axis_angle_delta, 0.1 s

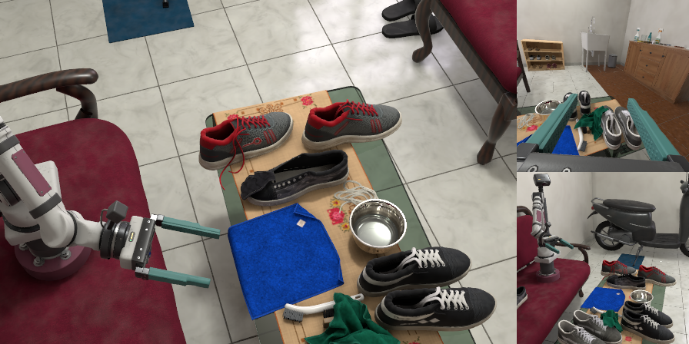R 330 -333 799, 89 -42 -18, -42 -91 1, 80. Camera 305 -814 1712, 14 56 -82, 96 -29 -3

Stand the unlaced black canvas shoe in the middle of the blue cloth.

position: 3.2 4.0 -2.4; rotation: 0.11 0.70 0.70 5.0
